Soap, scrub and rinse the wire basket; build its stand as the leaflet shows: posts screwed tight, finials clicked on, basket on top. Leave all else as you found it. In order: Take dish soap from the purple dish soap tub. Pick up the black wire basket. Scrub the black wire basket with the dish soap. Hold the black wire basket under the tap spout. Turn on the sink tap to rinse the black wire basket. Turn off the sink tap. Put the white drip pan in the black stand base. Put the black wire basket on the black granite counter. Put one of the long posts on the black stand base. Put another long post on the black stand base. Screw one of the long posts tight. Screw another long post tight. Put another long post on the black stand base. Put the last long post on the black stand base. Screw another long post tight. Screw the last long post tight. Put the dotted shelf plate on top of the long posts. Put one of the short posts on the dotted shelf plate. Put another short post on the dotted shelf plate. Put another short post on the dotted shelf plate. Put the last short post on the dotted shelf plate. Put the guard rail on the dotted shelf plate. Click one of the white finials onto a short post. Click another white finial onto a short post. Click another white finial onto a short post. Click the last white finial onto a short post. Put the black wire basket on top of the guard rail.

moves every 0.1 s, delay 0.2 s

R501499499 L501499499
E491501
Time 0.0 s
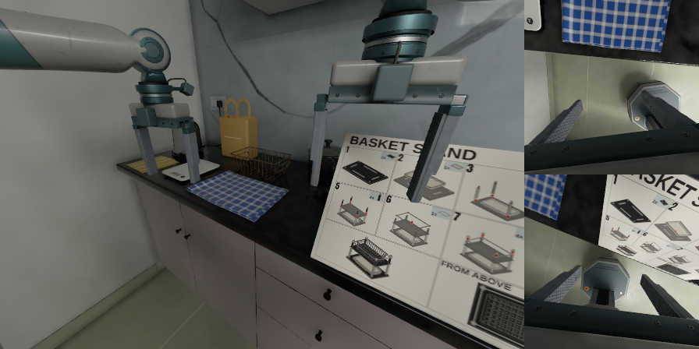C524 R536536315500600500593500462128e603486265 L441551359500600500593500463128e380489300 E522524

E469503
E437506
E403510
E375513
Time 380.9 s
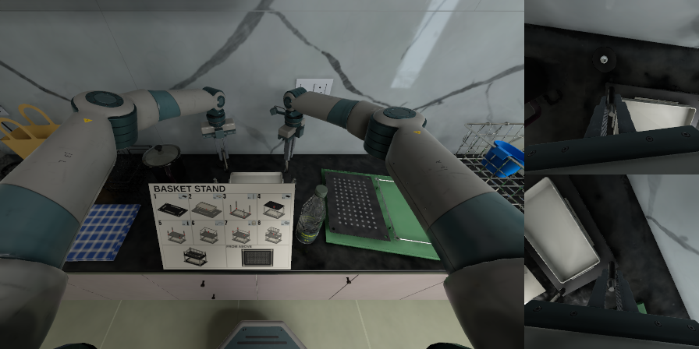C546 R527642411500600500576500565017e571560338 L454642411500600499600500507016e416552337 E500546

R501499498500570500500 L500499499501572500500
R501498498500570500500e494500500 L500499499501573500500
R501498498500569500500 L500499499501573499500
R500498498500569500500 L500499499501573499500e502508500
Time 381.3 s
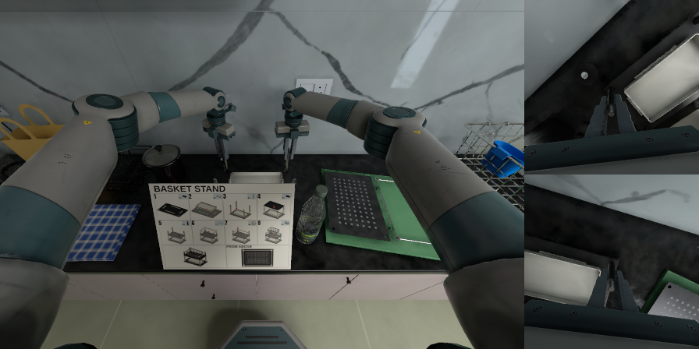C546 R527642411500600500600500492017e571560338 L454642411500600499573500431016e416554337 E500546

R500498498500570500500 L500499499501573499500
R500499498500570500500 L500499499501573499500e503507501
R501499498500571500500e494500500 L500499499501573499500
R501499498500570500500 L500499499500573499500
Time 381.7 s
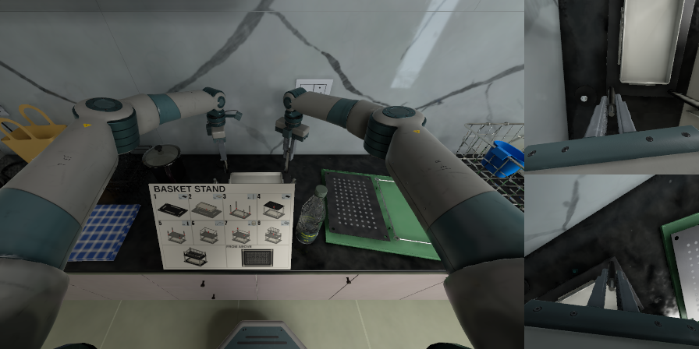C546 R527642411500600500565500424017e570560338 L454642411499600500498500400016e415555337 E500546

R501499498500570500500 L500499499500573500500
R501499498500570500500 L501499498501573500500e505506502
R500499498500571500500e493501500 L502499498501574500500
R500499498500567500500 L501499497501574500500
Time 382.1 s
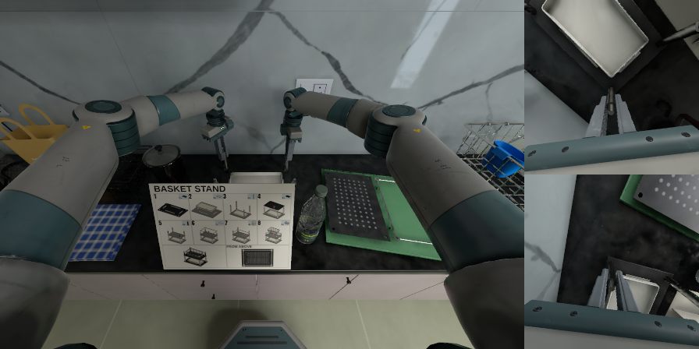C546 R527642411500600500492500400017e571560338 L454642411500600500426500433017e415556337 E500546

R500499498500549500500 L500499498500574500500
L500499498500570500500e506507501
L500499499500551500500
hold
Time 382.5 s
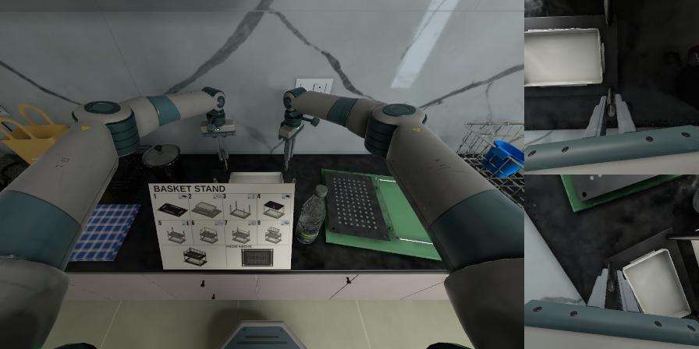C546 R527642411500600500437500422017e570559338 L454642411500600500400500509017e414557337 E500546

L500499498500511500500
hold
hold
hold
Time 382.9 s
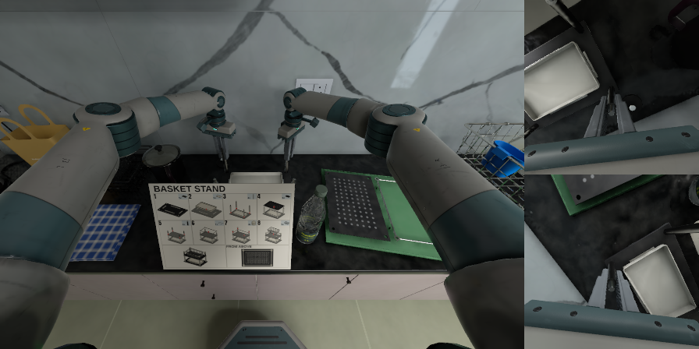C546 R527642411500600500436500423017e570559338 L454642411500600500405500532017e414557337 E500546

R500499498500501500517 L500499498500501500517
hold
hold
L500499498
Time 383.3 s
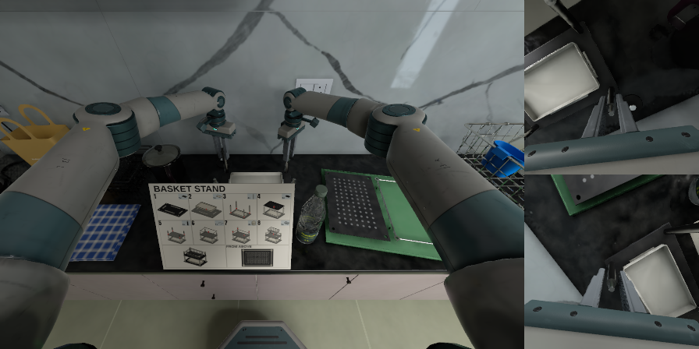C546 R527642411500600500435500424034e570559338 L454642411500600500406500533034e414557337 E500546

hold
hold
R500490498 L500490498
R500476498 L500474498
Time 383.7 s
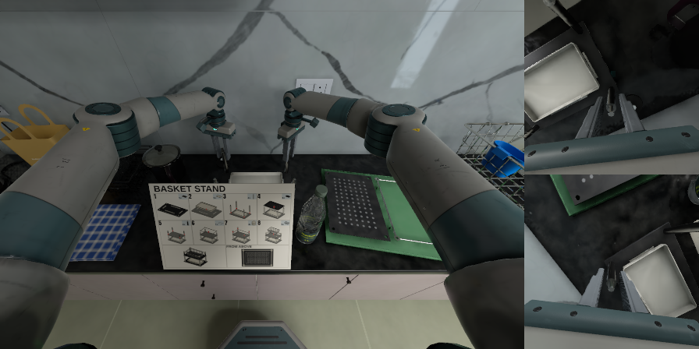C546 R527642411500600500435500424034e570559338 L454642411500600500406500533034e414557337 E500546

R501457499501499500500 L500455498501497500500
R501443498501497500500e500470500 L500439498501493500500e500466500
R498439493500492500500e501467499 L500433498500487500500
R493445484500485500500e504469499 L500436498500482500500
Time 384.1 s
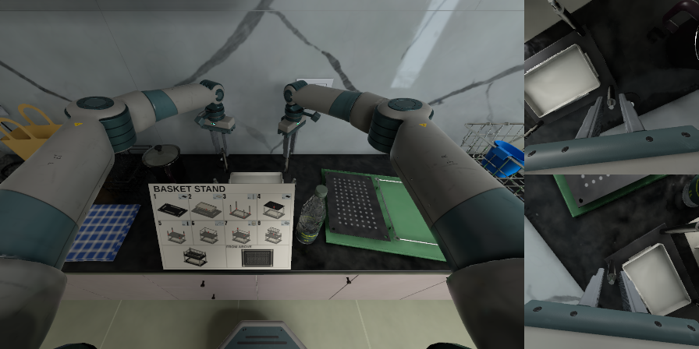C546 R527631411500600501436500423034e572553338 L454631411500600500405500531034e412551336 E500546

R486458473499480500500e509474496 L500444497499477500500
R481470463500477500500e515482496 L498451497499475500500
R477477455499476500500e514485496 L494457496500475500500
R475480451499476500500 L490463493500475500500
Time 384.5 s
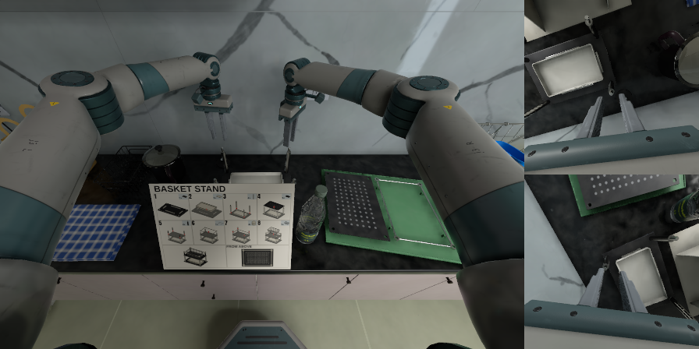C546 R523616405500600501452501412034e577543337 L454611411500600500400500508034e412540336 E500546

R474481450499476500500 L484470490500475500500
R473482450499476500500 L480476488500474500500
R473482450499476500500 L475482486500474500500
R473482451499476500500 L473487485500475500500
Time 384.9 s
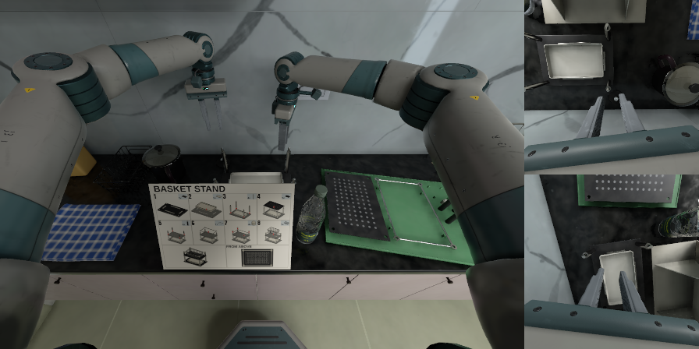C546 R515610389500600501477501403034e582538335 L449601409500600500402500479034e407534334 E500546

R474483451499476500500e497489499 L470490484500475500500e474493489
R474483450499476500500e495488499 L470492483500475499500e473493489
R474482450499476500500 L469492482499475499500
R474482450499476500500 L469492482499475500500
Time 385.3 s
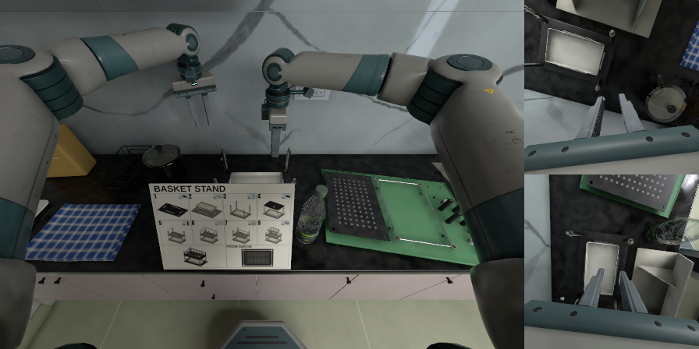C546 R506604373500600501505501400034e582534334 L440597405500600501412500452034e397530329 E500546

R474482451499476500500 L469492483499474500500
R474482451499476500500 L470493483500474500500
R474482451499476500500 L470492483500475500500
R474483451499476500500 L470492483500475500500e477495485
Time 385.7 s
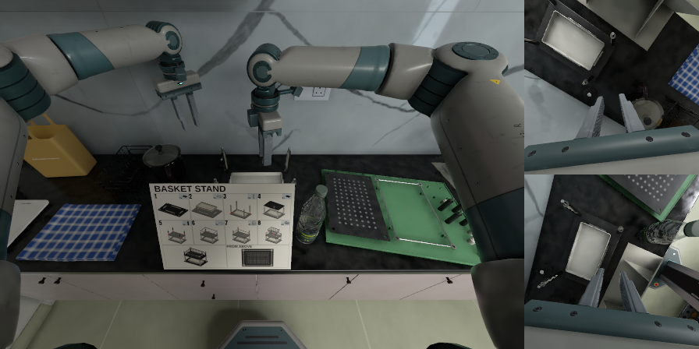C546 R497599358500600501532500405034e579530334 L430595399500600500430500429034e388529324 E500546

R477484455500478500500 L472492484500477500500e481494487
R482486462500481500500 L477493487499480500500
R488490473499477500500 L484495490499486500500
R494494485499464500500e494504502
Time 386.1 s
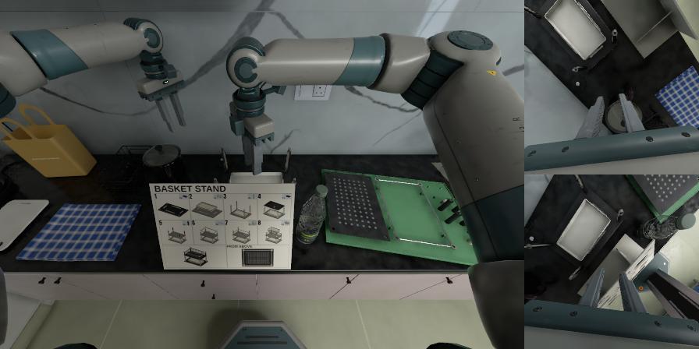C546 R489594343501600501555501416034e574527335 L420593395500600501452501413034e380527319 E500546

R498498493499452500500e496510503
R500499498499444500500e499511503
R501500499500441500500
R501499499500440500500 L501498498
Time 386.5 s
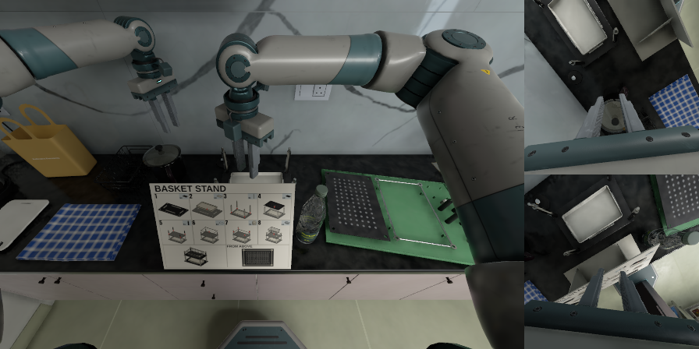C546 R487592340500600500587500450034e572528335 L418593394500600500458500409034e378526318 E500546

R501499498500440500500
R501499498500440500500
R501499499500440500500
R501500499500440500500
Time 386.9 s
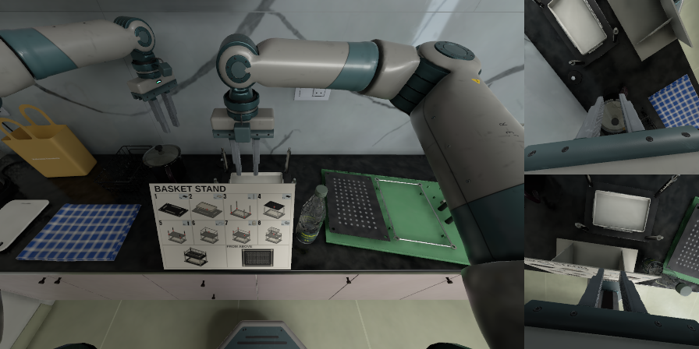C546 R487592340500600500599500516034e572532336 L418593394500600500457500410034e378526318 E500546

R501499499500440500500e498510502
R501499498500439500500
R502499498500450500500
R502499499500468500500
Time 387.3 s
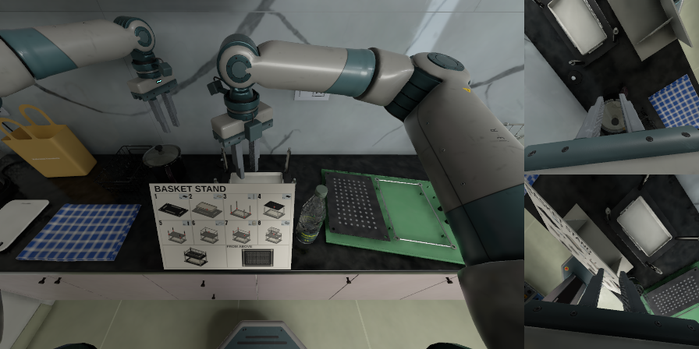C546 R487593340500600500566500575034e571536337 L418593394500600500457500410034e378526318 E500546

hold
hold
hold
hold
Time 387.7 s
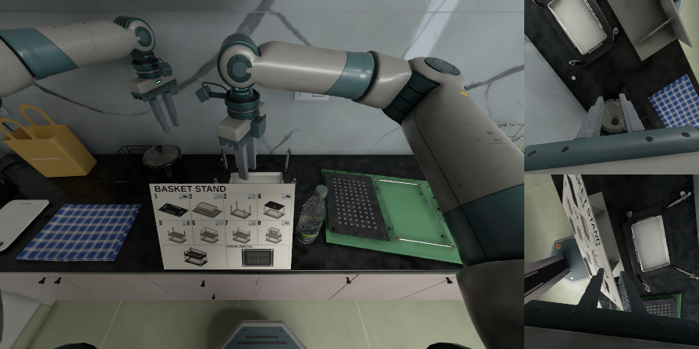C546 R487593340500600500542500591034e571537337 L418593394500600500457500410034e378526318 E500546

hold
hold
L502498499
hold
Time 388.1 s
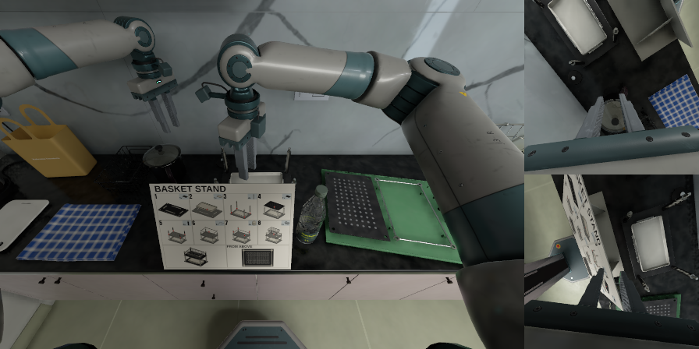C546 R487593340500600500542500591034e571537337 L418593394500600500457500410034e378526318 E500546

hold
B500497496
L502499499 B501487482
B502473464
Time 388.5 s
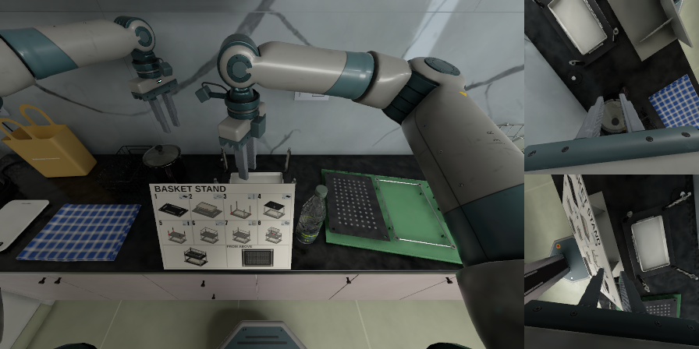C546 R488593340500600500543500590034e572537337 L418593394501600500457500410034e379526318 E500546

B502461449
R511500500 B502454440
B502452438
B502458445
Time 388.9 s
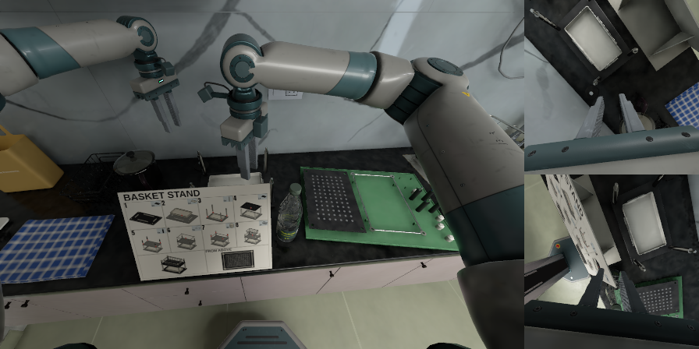C546 R489593340500600500543500590034e574537337 L420593394501600500457500410034e380526318 E500546

B501469458
B501483476
B502491486
L493501499 B505487480
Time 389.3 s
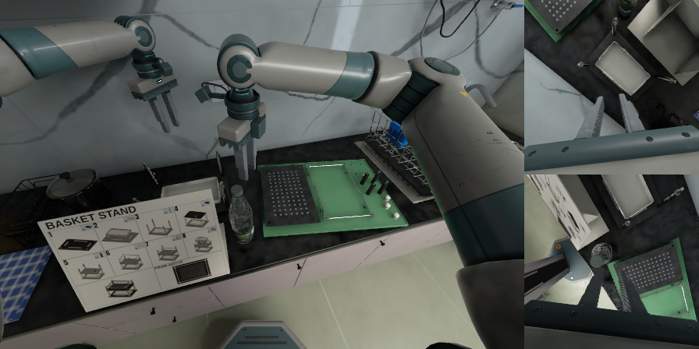C546 R486592339499600500543501590034e568537337 L417592393499600500457499410034e375526318 E500546

B509474463
L511498502500500501500 B513461447
B515454438
B514453438
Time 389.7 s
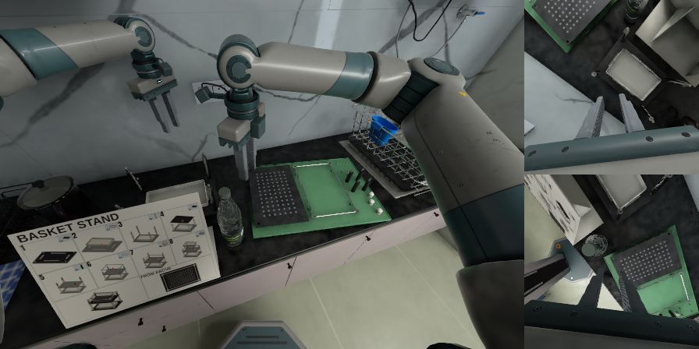C546 R490593340501600500543499590034e577538338 L420593394502600500458501409034e383526319 E500546

R500498496 B512460446
B509472462
B504487481
hold
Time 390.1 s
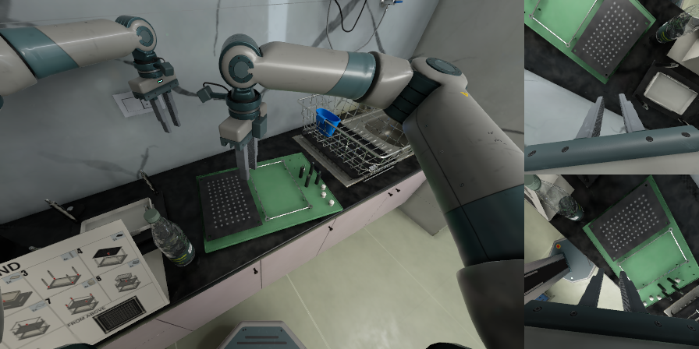C546 R487593339499600499543501590034e568537336 L417592393499600500458499409034e374526316 E500546

hold
hold
hold
hold
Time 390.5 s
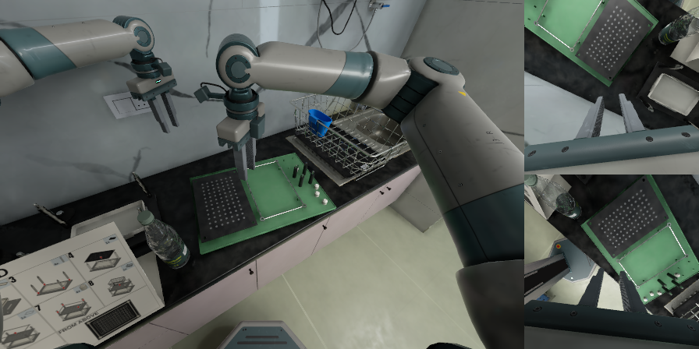C546 R488593340500600500542500591034e573537338 L419593394501600500458500409034e380526318 E500546

hold
hold
hold
hold
